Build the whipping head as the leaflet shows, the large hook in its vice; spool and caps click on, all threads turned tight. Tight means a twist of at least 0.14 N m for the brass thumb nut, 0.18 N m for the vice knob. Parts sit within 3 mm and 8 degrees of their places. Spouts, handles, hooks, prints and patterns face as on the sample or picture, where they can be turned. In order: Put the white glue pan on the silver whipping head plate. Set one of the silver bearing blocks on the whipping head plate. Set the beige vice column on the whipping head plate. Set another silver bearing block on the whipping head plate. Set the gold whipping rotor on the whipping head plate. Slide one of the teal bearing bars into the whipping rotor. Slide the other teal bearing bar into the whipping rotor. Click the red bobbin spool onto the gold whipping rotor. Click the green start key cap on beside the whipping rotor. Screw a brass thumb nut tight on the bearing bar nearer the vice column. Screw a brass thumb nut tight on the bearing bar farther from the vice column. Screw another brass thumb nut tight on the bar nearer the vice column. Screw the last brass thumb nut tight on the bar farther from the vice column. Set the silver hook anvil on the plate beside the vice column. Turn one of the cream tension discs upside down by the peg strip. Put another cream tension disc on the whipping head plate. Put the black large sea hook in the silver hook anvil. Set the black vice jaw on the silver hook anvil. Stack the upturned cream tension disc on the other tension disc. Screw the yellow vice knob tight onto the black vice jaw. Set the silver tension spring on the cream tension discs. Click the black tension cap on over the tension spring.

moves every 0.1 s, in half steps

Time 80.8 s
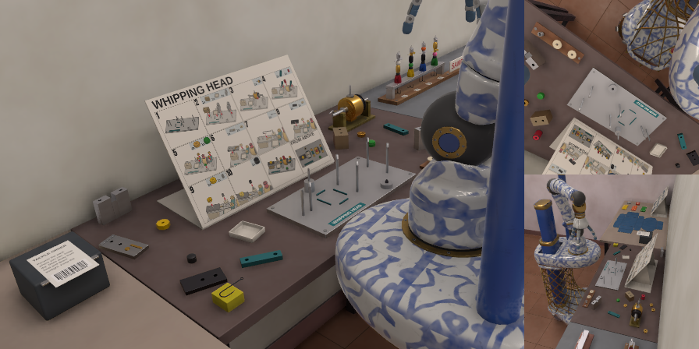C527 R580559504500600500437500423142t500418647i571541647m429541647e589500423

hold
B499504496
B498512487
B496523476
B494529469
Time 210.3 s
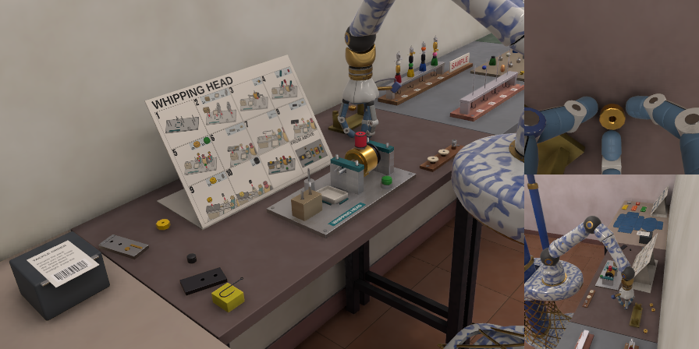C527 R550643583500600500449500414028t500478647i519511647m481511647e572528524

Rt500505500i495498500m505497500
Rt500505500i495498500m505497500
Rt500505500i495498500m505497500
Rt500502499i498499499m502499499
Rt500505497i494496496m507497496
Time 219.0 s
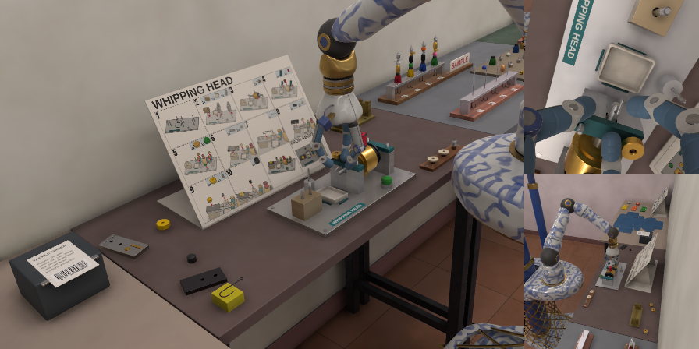C527 R527624504500600500441500581031t500476646i520512647m480511647e580523455

R466500530m500501500
R464500544m499505501
R475502551m497509503
R493502546m492513506
R516500523m489513506
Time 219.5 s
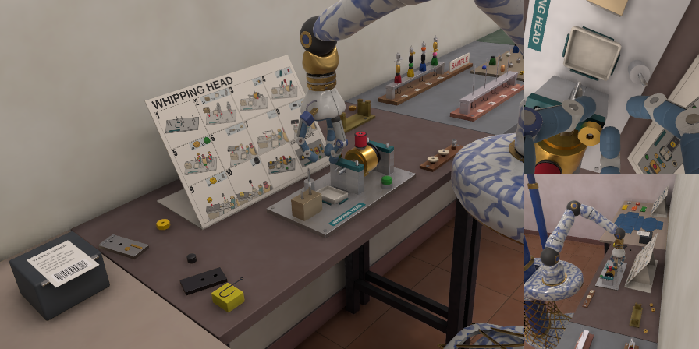C527 R520624512500600500441500581026t500476646i520512647m486507644e573526461

R530498496m495506502
R536498471m500500499e528486475
R534500456
R520502452m502495499
R506502458m506492498
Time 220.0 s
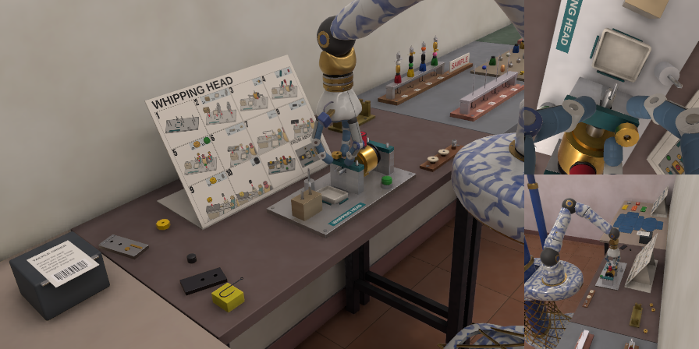C527 R528624507499600500441500581036t500476646i520512647m474515648e579523456

R485502481m508494498
R471500506m503498500
R464500531m500501500
R464500546m500504501
R475502551m497509502
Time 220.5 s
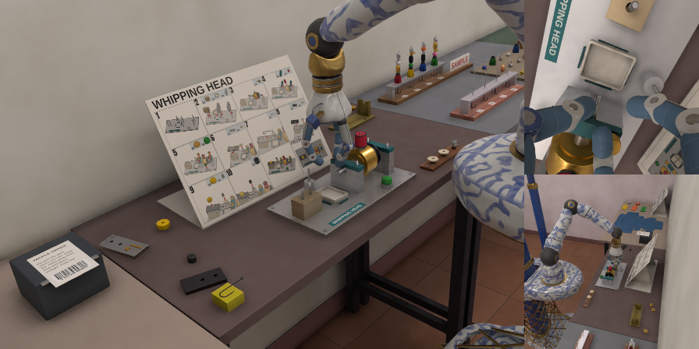C527 R522623508500600500441500581025t500476646i520512647m486499642e575525458

R494502544m491513506
R517500521m489514506e498498506
R530500496m495506502
R536500471m500501500
R534500456m501497499
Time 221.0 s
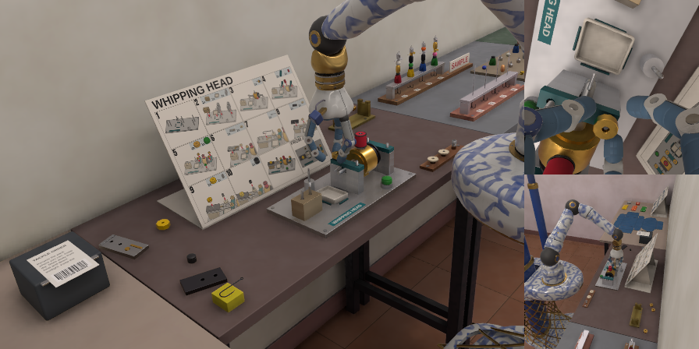C527 R525624511500600500441500581034t500476646i520512647m478517648e576524459

R522500452m502495499
R504500457m506491498
R485500481m508494498
R471502506m502498499
R466502532m500501500e464524517
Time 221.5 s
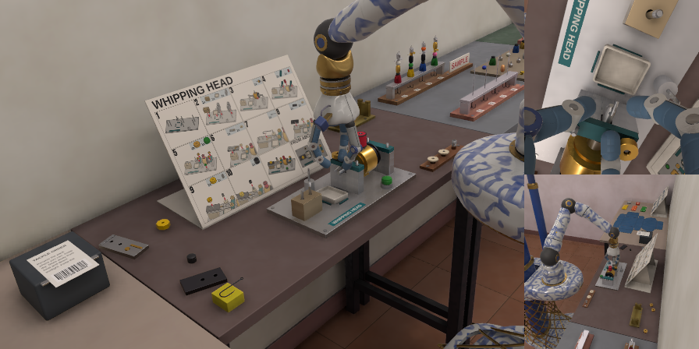C527 R525624504500600500441500581030t500476646i520512647m480507646e578524456

R466500546
R475500551m499512503
R493502546m493516506
R523506528500496500500m488514506
R543508508500494500500m495504502
